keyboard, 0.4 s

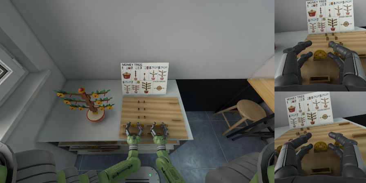R 159 843 332, -1 9 100, 99 13 0, 45, tips 18 -30 146, 18 31 147, -18 31 147, -18 -30 147. L -27 843 332, -1 9 100, 99 10 0, 45, tips 18 31 147, 18 -30 147, -18 -30 147, -18 31 147. Base. Head 0 52. Camera 891, 0 79 61, 100 0 0

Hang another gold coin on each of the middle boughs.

R> s1 x14 thumb 0 7 -1 index 0 -10 -1 middle 0 -10 -1 ring 0 9 -1 L> d1 x11 thumb 0 -8 -1 index 0 8 -2 middle 0 9 -2 ring 0 -9 -2
